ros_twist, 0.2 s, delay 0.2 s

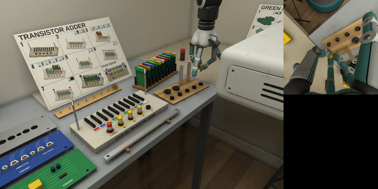R 453 -233 101, 1 0 -100, 100 1 1, 8, tips 0 -13 145, 107 -35 134, 7 10 146, -8 10 146, -104 -34 137. Base. Camera 29 490 441, 64 -58 -50, -69 -72 -4

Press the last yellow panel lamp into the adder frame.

twist: {linear: {x: 0.016, y: 0.229, z: 0.003}, angular: {x: -0.01, y: -0.02, z: 0.03}}
gripper: {position: 0.000}
thumb: {thumb_x: 0.000, thumb_y: -0.021, thumb_z: 0.019}
index: {index_x: -0.017, index_y: 0.005, index_z: 0.011}
middle: {middle_x: 0.015, middle_y: 0.015, middle_z: 0.016}
ring: {ring_x: -0.010, ring_y: 0.016, ring_z: 0.016}
little: {little_x: 0.006, little_y: 0.004, little_z: 0.006}
cmd_vel: {linear: {x: 0.000, y: 0.000}, angular: {z: 0.00}}
